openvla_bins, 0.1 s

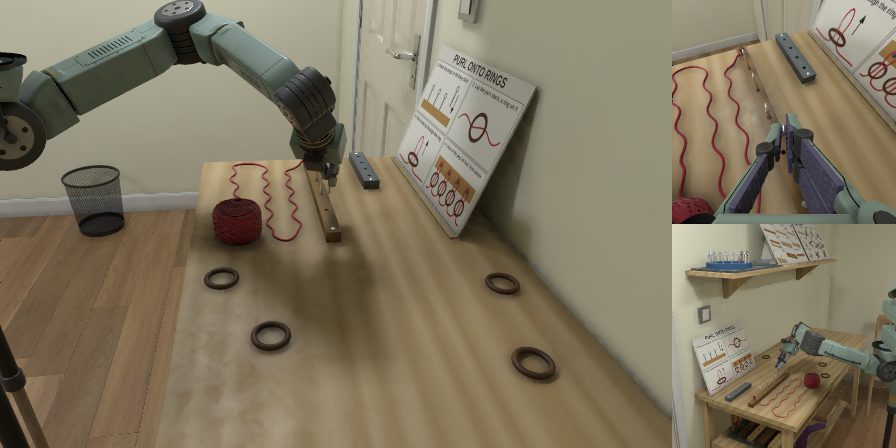R -13 -99 926, 13 34 93, 97 15 -19, 5. Base. Camera 462, 4 -87 -49

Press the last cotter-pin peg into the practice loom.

127 135 129 128 128 128 0 128 128 128
